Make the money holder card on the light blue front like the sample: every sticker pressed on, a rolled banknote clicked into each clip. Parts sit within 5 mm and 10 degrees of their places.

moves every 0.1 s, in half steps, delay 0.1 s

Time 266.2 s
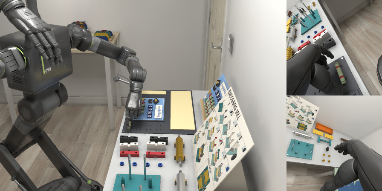C526 R428572467499600500589501455096t515488623i521606624m504606625r487607622l472604602e364588476 L479695586488599501508500600055t515501624i515406625m506456574r490459566l479461560e472648685

L498522502
L500516502
L500510502
L500506502
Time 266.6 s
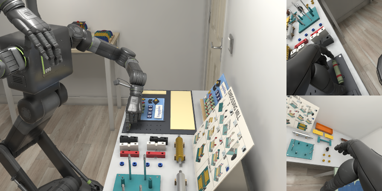C526 R428572467499600500589501455096t515488623i521606624m504606625r487607622l472604602e364588476 L479700585488599501508500600055t515501624i515406625m506456574r490459566l479461560e471650684

hold
hold
Lt500497500i500503500
Lt500491500i500509500
Lt500488500i500512500
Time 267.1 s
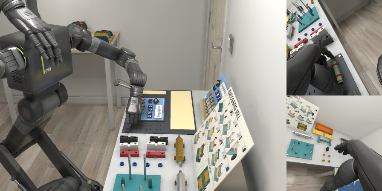C526 R428572467499600500589501455096t515488623i521606624m504606625r487607622l472604602e364588476 L479700585488599501508500600052t515499624i515408625m506456574r490459566l479461560e471650684

Lt500488500i500511500
Lt500494500r500500499l500499499
Lt501484499i501516499m500500497r500500497l501499498
Lt502473496i502527496l501500497
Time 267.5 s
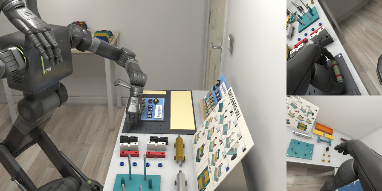C526 R428572467499600500589501455096t515488623i521606624m504606625r487607622l472604602e364588476 L479700586488599501508500600041t515492624i515415625m506456574r490459566l478461559e471650684

Lt502471496i502528496m500500497r500500497l501500497
Lt502469495i503530494m500500497r500500497
Li503531494m500500497l500500498
Lm500500497r500500497l500500498
